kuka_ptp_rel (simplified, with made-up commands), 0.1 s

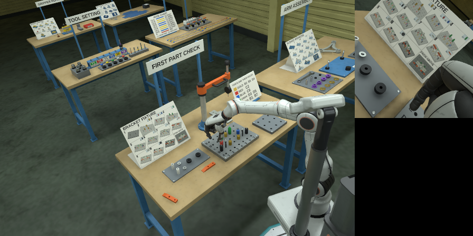R joints -29 6 102 1 41 -30, 569 335 137, 1 -1 -100, 76 65 0, 22, tips 21 36 177, 22 97 179, 9 62 105, -14 57 94, -31 55 85. Torso joints 406. Base. Camera -630 732 1211, 81 -13 -57, -25 -96 -14

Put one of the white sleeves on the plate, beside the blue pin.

PTP_REL {A1 -1.98, A2 1.21, A3 -1.46, A4 0.05, A5 0.27, A6 -0.17}
GRIP(21.9)
